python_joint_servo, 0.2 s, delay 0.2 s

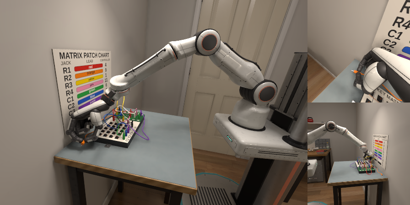R joints -4 52 74 -115 -30 147, 832 192 27, -6 42 -91, 99 12 -1, 0, tips 25 54 155, 27 78 157, 9 64 90, -14 60 81, -31 59 73. Torso joints 516. Base. Camera 557 677 413, 0 -94 -34, -100 -3 9
arm.servo_j([-0.075, 0.912, 1.296, -2.015, -0.519, 2.565])
arm.gripper.move(0.000)
arm.move_thumb(0.025, 0.054, 0.155)
arm.move_index(0.027, 0.078, 0.157)
arm.move_middle(0.009, 0.064, 0.090)
arm.move_ring(-0.014, 0.060, 0.081)
arm.move_little(-0.031, 0.059, 0.073)
torso.move(0.516)
base.move(0.000, 0.000, 0.000)

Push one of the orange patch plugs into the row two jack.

arm.servo_j([-0.075, 0.902, 1.299, -2.025, -0.524, 2.580])
arm.move_thumb(0.026, 0.065, 0.149)
arm.move_index(0.029, 0.067, 0.151)
arm.move_middle(0.009, 0.064, 0.089)
arm.move_ring(-0.015, 0.061, 0.080)
arm.move_little(-0.030, 0.059, 0.074)
